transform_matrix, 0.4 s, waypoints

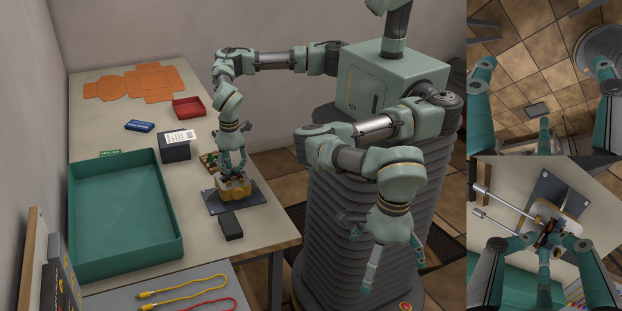R 500 -126 114, 0 1 -100, 12 99 1, 18, tips 0 -21 146, 13 7 147, -14 8 148. L 426 459 217, 0 0 -100, 0 -100 0, 142, tips 0 82 147, 71 -41 147, -71 -41 147. Base. Camera 942 894 903, -34 -76 -55, -90 43 -4
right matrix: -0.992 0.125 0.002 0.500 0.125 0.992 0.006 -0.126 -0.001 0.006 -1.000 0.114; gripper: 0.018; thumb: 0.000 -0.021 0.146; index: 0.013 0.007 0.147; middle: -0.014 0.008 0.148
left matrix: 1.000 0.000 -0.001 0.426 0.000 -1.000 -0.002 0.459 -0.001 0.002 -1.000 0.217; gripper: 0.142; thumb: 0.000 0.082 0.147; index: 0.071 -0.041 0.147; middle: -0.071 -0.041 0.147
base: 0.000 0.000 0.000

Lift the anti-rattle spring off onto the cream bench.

right matrix: -0.992 0.124 0.002 0.501 0.124 0.992 0.006 -0.126 -0.002 0.006 -1.000 0.143; gripper: 0.004; index: 0.009 0.007 0.145; middle: -0.009 0.007 0.146
left matrix: 1.000 0.000 -0.001 0.425 0.000 -1.000 -0.003 0.459 -0.001 0.003 -1.000 0.218
